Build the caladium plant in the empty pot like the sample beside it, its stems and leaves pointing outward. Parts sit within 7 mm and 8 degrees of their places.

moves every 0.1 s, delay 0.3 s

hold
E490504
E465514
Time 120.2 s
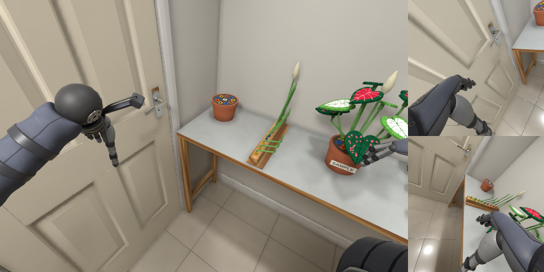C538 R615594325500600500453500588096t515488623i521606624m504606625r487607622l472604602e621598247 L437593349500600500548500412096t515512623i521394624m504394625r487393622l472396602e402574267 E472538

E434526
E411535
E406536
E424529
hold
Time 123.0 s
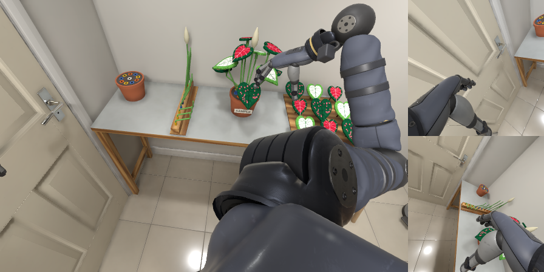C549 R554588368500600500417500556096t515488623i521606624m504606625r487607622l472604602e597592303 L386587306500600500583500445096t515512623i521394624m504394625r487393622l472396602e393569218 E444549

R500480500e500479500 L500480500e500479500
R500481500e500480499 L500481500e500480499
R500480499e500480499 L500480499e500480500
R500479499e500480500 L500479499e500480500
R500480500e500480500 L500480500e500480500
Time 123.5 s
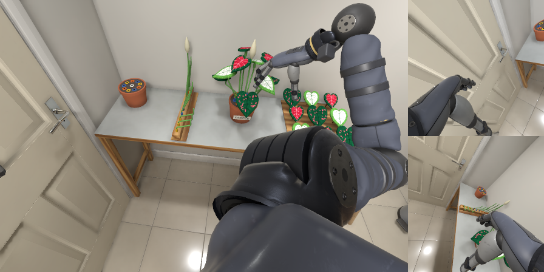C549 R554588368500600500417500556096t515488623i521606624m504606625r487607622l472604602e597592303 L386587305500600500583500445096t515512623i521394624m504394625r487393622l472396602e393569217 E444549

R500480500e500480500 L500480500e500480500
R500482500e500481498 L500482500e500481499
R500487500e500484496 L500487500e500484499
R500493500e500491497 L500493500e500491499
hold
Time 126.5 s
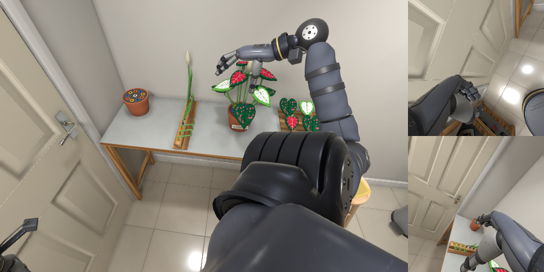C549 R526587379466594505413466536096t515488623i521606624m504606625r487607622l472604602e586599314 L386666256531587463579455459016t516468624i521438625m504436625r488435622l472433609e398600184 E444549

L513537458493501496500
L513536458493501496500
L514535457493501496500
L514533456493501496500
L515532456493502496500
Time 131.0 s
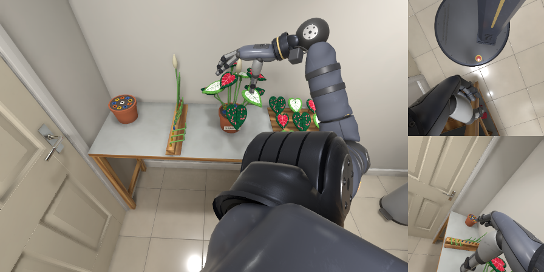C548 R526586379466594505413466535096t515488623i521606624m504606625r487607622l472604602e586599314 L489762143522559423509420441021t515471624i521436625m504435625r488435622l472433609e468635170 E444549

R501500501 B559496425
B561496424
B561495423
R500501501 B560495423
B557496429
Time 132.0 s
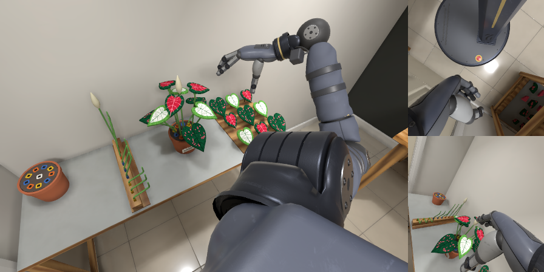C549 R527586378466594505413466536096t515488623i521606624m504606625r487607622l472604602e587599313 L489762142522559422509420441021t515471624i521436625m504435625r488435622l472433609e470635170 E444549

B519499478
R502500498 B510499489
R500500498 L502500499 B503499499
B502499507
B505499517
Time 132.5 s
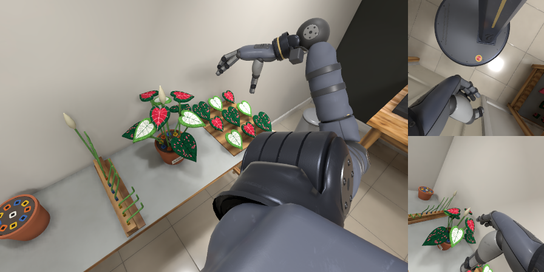C549 R526586378466594505413466536096t515488623i521606624m504606625r487607622l472604602e587599313 L489761142522559422509419441021t515471624i521436625m504435625r488435622l472433609e470635169 E444549

B508499527
R496500503 L499500501 B511500538
B514500548
R497500500 B517500557
B519500565
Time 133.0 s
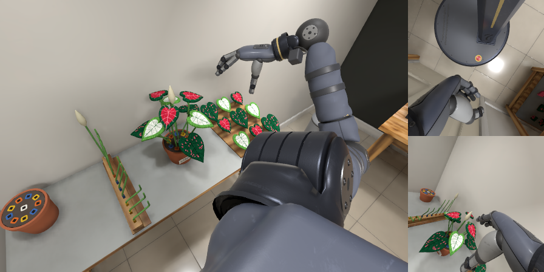C548 R526586378465594505413466535096t515488623i521606624m504606625r487607622l472604602e586599314 L489762142522559422509420441021t515471624i521436625m504435625r488435622l472433609e469635170 E444549

L500500499501499500500 B520501573
B521501579
R498500500 L500500500500500500500 B523501582
B524501584
R499500500500499500500 B524502588
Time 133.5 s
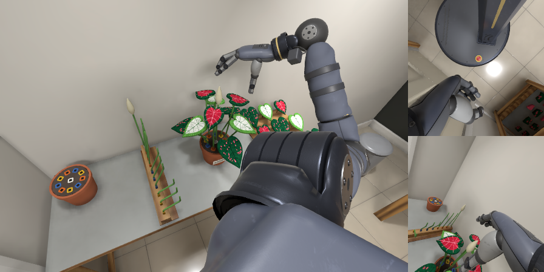C549 R525586378466594505413466536096t515488623i521606624m504606625r487607622l472604602e590599311 L489762142522560423509420441021t515471624i521436625m504435625r488435622l472433609e469635170 E444549

R499499500 B524502589
B524502586
B524502583
B523502580
B521502575
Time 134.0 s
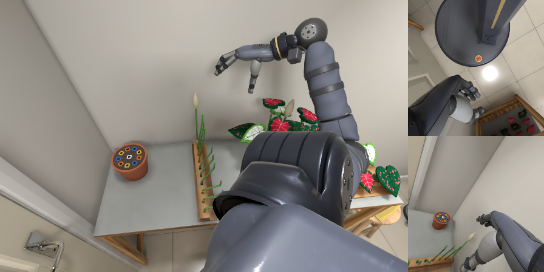C549 R525586378466594504412466535096t515488623i521606624m504606625r487607622l472604602e590599311 L490762142522559423509420441021t515471624i521436625m504435625r488435622l472433609e469635169 E444549

R501500499 B519502567
B517501559
B515501551
L500500499 B513501543
B510501533
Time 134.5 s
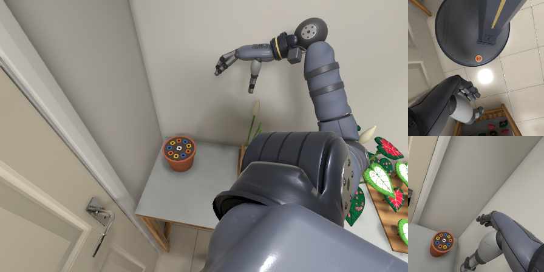C549 R525587378466594504412467535096t515488623i521606624m504606625r487607622l472604602e589599312 L490762142522559423509420441021t515471624i521436625m504435625r488435622l472433609e469635169 E444549

R502500499 B507501522
R503499499500501500500 L500500500 B504501511
R503499499
hold
hold
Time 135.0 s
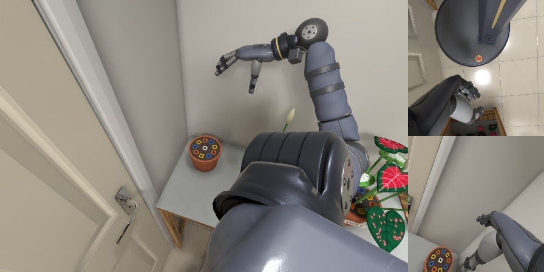C549 R526587378466594504412467535096t515488623i521606624m504606625r487607622l472604602e588599313 L490762142522559423509420441021t515471624i521436625m504435625r488435622l472433609e470635169 E444549

hold
L499500500
hold
hold
hold
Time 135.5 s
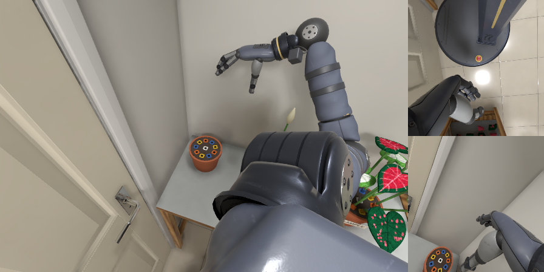C549 R526586378466594505413467536096t515488623i521606624m504606625r487607622l472604602e586599314 L490762142522560423509420441021t515471624i521436625m504435625r488435622l472433609e469635169 E444549

Rt499491496 B500500500
Rt498483492
Rt498483491
Rt499489494
hold
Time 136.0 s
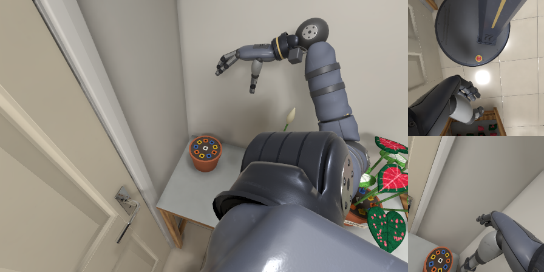C549 R526586378466594505413467536096t514483621i521606624m504606625r487607622l472604602e586599314 L489762142522560423509420441021t515471624i521436625m504435625r488435622l472433609e469635169 E444549

hold
hold
hold
hold
R500509499
R499519499
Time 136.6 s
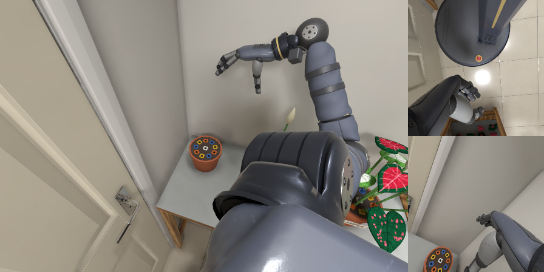C549 R526586378466594505413467536096t513469614i521606624m504606625r487607622l472604602e586599314 L489762142522560423509420441021t515471624i521436625m504435625r488435622l472433609e469635169 E444549

R498529498500502498500
R496538498499504495500
R493543498498506493500
R491545499498507492500
R490547501497508491500
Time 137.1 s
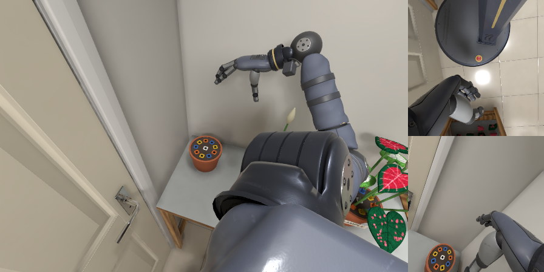C549 R525594378467594505413468537096t513469614i521606624m504606625r487607622l472604602e586602310 L489762142522560423509420441021t515471624i521436625m504435625r488435622l472433609e469635169 E444549

R487547503497509489500
R484545507495511487500
R481543511494513486500
R478540515492514486500
R476537517490514485500
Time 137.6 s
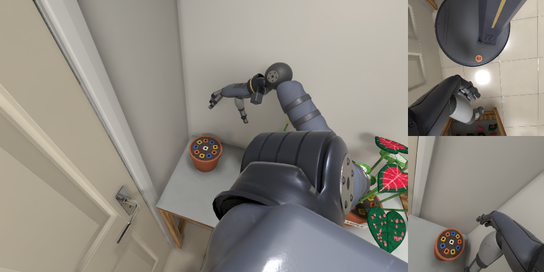C548 R520622379486599503415487552096t513469614i521606624m504606625r487607622l472604602e586607304 L489762142522560423509420441021t515471624i521436625m504435625r488435622l472433609e469635169 E444549

R475534520489514485500
R474531521488515486500
R475529521487515487500
R477529520486515488500
R480530516486514490500
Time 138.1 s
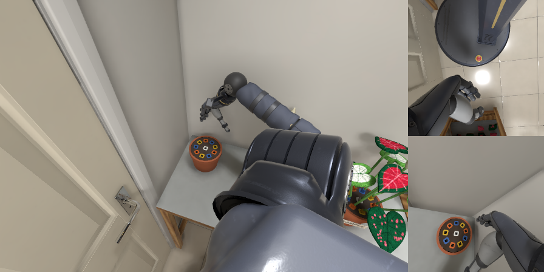C549 R509643387512598484433520571096t513469614i521606624m504606625r487607622l472604602e578603321 L489762142522560423509420441021t515471624i521436625m504435625r488435622l472433609e469635169 E444549

R482529512488512492500
R488528506492508494500
R494526502496504497500
R498521500498502499500
R500516500
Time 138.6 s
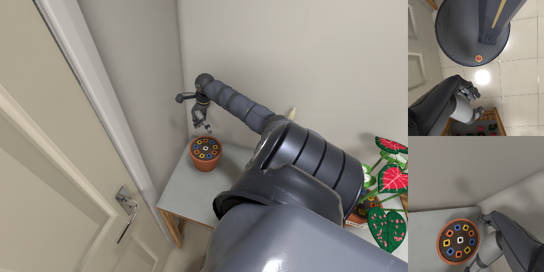C549 R499657394523587457457549576096t513469614i521606624m504606625r487607622l472604602e553602338 L490762142522560423509420441021t515471624i521436625m504435625r488435622l472433609e469635169 E444549

R501509500
hold
hold
hold
R500507500
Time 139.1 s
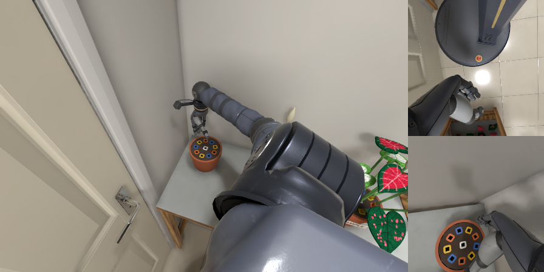C549 R497667395524584452462554576096t513469614i521606624m504606625r487607622l472604602e546604339 L489762142522560423509420441021t515471624i521436625m504435625r488435622l472433609e469635169 E444549

R499516500
R499523499501499500500
R499525499
R499526498
R500525498
R502521496500499500500
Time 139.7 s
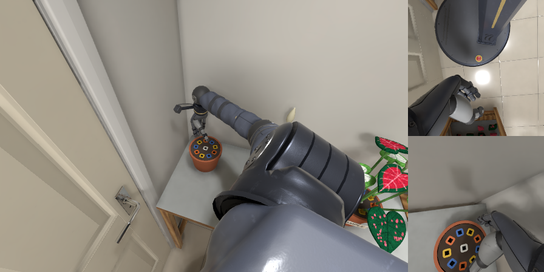C549 R497673395524585453462553576096t513469614i521606624m504606625r487607622l472604602e544606338 L489762142522560423509420441021t515471624i521436625m504435625r488435622l472433609e469635169 E444549

R503516494
R504510492
R504506491
R504502491
R505501491
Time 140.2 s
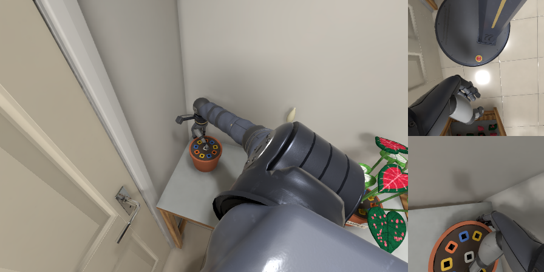C549 R498685393525585453461553575096t513469614i521606624m504606625r487607622l472604602e541609335 L490762142522560423509420441021t515471624i521436625m504435625r488435622l472433609e469635169 E444549

R506501490
R506501488
R507501486m500498501
R508502484
R509502482498500499500m500495501
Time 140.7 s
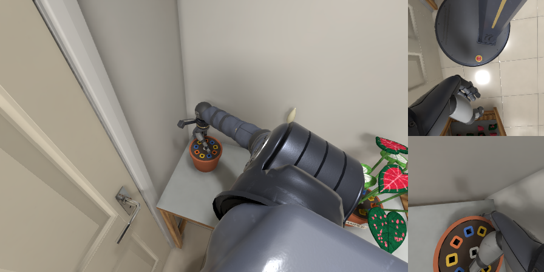C549 R500686389524586454460552576096t513469614i521612622m504609625r487607622l472604602e546611332 L490761142522559423509420441021t515471624i521436625m504435625r488435622l472433609e469635168 E444549

R510502481m500494501
R512503481
R512503482m500493502
R513502482
R513503481
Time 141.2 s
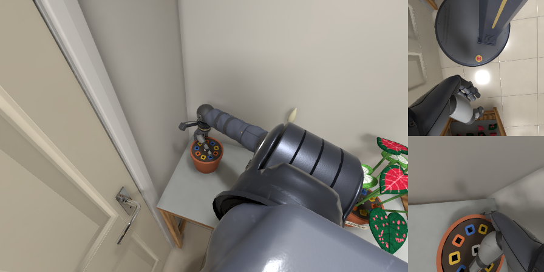C549 R501686385523586455460551576096t513469614i522616620m504613624r487610621l472604602e551611330 L490761141522559423509420441021t515471624i521436625m504435625r488435622l472433609e470635168 E444549

R512503482
R511503482
R512503481
R512503481
R513503481
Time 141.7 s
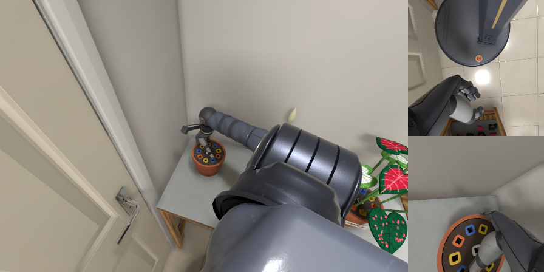C549 R503686381523586455460550576096t513469614i522617619m504614624r487610620l472604602e556611328 L490761141522559423509420441021t515471624i521436625m504435625r488435622l472433609e470635168 E444549

R514504480
R514505478
R513504479
R512503481
R512503482
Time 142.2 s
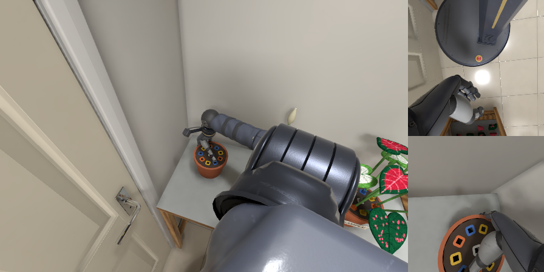C549 R506686377523587456459550577096t513469614i523617619m504614623r487611620l472605602e561611325 L490761141522559423509420441021t515471624i521436625m504435625r488435622l472433609e470635168 E444549

R512503482
R512503481
R513503480
R514504479
R514505478
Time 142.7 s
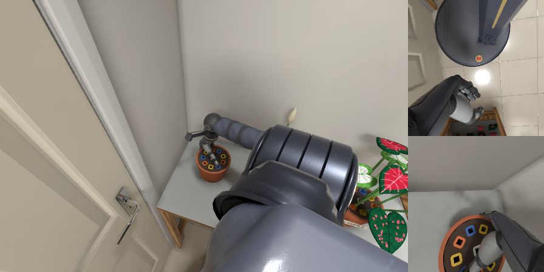C549 R508686373523587456459550576096t513469614i523617619m504614623r487611620l472605602e565611323 L490761141522559423509420441021t515471624i521436625m504435625r488435622l472433609e470635168 E444549

R513504479
R512504480
R511503482
R511503481
R512503481
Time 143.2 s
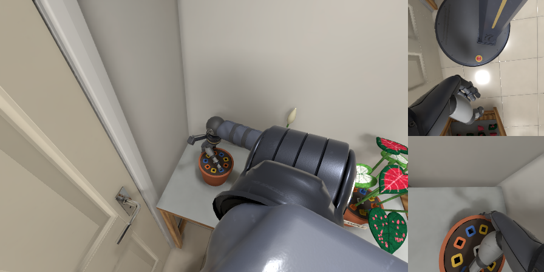C549 R510686368523586455460550576096t513469614i523616620m504614623r487612620l472605602e569610320 L490761141522559423509420441021t515471624i521436625m504435625r488435622l472433609e470635168 E444549

R512503480
R512503480
R512503481
R511503482
R510503483
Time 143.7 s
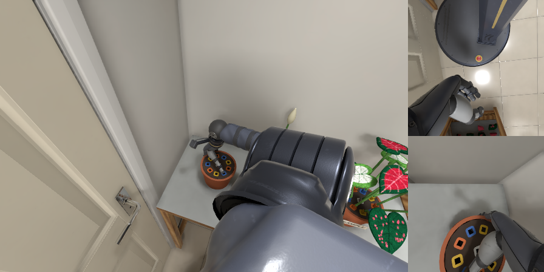C549 R513686364523586455459550576096t513469614i523616620m504614623r487612620l472605602e572610318 L490761141522559423509420441021t515471624i521436625m504435625r488435622l472433609e470635168 E444549

R510503484
R509503484
R509503484
R510503483
R510503483
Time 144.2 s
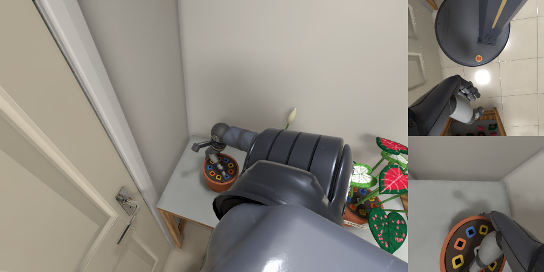C549 R515686360524586455459551576096t513469614i523615620m504614624r487612620l472605602e575609316 L490761141522559423509420441021t515471624i521436625m504435625r488435622l472433609e470635168 E444549

hold
hold
hold
hold
hold
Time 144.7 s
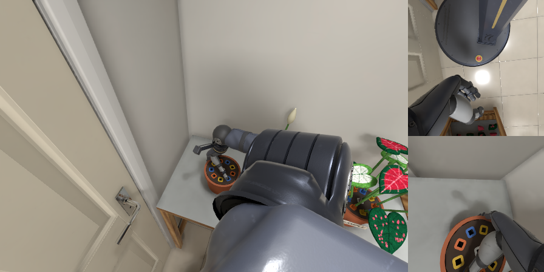C549 R516686358523586455459550576096t513469614i523615620m504614624r487612620l472606601e577608314 L490761141522559423509420441021t515471624i521436625m504435625r488435622l472433609e470635168 E444549

hold
hold
hold
R503500497
R500496503i498493503
R497489508
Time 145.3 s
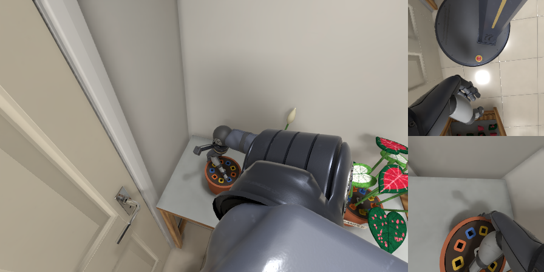C549 R516686357524586455460551576096t513469614i523613621m504613624r487610620l472605602e577609314 L490761142522559423509420441021t515471624i521436625m504435625r488435622l472433609e470635168 E444549

R496480510
R497467507
R497456503
R499453501
R500457500
